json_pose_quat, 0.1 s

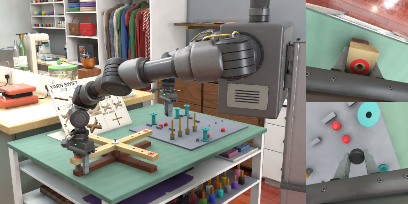R 572 -520 69, 0 0 -100, 79 -61 0, 31. L 654 165 18, 0 0 -100, 96 -27 0, 36. Base. Camera -133 1239 600, 40 -88 -24, -91 -41 -1
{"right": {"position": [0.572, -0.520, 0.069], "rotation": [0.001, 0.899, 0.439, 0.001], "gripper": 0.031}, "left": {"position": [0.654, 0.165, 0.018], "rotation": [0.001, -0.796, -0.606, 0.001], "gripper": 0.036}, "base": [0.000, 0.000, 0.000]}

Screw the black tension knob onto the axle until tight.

{"right": {"position": [0.575, -0.486, 0.078], "rotation": [0.001, 0.883, 0.470, 0.001], "gripper": 0.000}, "left": {"rotation": [0.001, -0.796, -0.605, 0.001], "gripper": 0.026}}
